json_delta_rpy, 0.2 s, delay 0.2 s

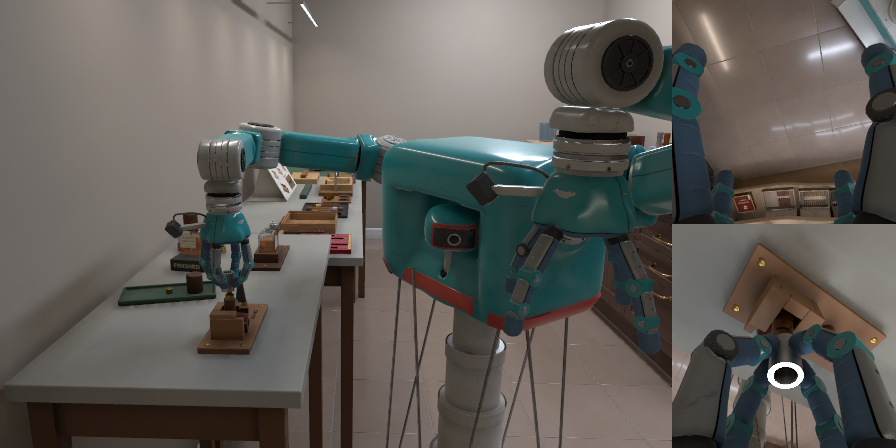R 507 -87 112, 0 -1 -100, -66 -75 0, 15, tips 0 -13 121, 14 0 121, 0 15 121, -14 0 121. L 350 491 246, 0 0 -100, 0 -100 0, 126, tips 0 73 123, 73 0 123, 0 -73 123, -73 0 123. Base. Camera 757 801 441, -45 -86 -24, -89 46 0

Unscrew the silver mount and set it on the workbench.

{"right": {"position": {"x": 9.4, "y": -13.4, "z": 9.7}, "rotation": {"roll": 0.0, "pitch": 0.0, "yaw": -2.9}, "grip": 0.00}}
